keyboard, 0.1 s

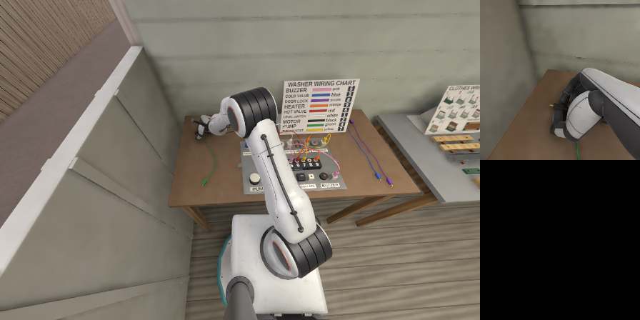R -267 751 696, -56 83 -2, -3 0 100, 11, tips 24 42 154, 25 88 156, 9 62 105, -14 57 94, -30 55 84. Base. Head 0 56. Camera 751, 0 83 55, 100 0 0

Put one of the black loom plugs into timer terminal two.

> f1 x5 thumb 0 1 0 index 0 -2 0
